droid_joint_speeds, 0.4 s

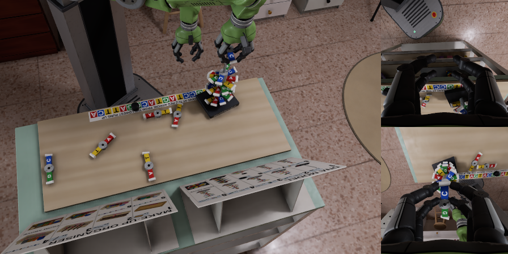R joints -27 28 56 25 129 143 -84, 557 67 306, -6 7 -100, -56 -83 -2, 18, tips 18 -16 146, 18 17 146, -18 17 146, -18 -17 146. L joints -16 -42 50 88 143 114 34, 332 121 78, 4 -3 -100, 56 83 0, 32, tips 18 24 147, 18 -24 147, -18 -24 146, -18 24 146. Torso joints 836. Base. Camera 907 -552 1063, -30 40 -87, 73 69 6

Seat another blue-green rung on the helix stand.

[0.00, -0.03, 0.00, 0.03, 0.02, -0.02, 0.01, 0.98, 0.000, 0.000, 0.000, 0.000, 0.000, 0.000, 0.000, 0.000, 0.000, 0.000, 0.000, 0.000, 0.00, -0.01, 0.00, 0.01, 0.00, 0.00, 0.00, 0.75, 0.000, 0.000, 0.000, 0.000, 0.000, 0.000, 0.000, 0.000, 0.000, 0.000, 0.000, 0.000, 0.000, 0.000, 0.000, 0.000]
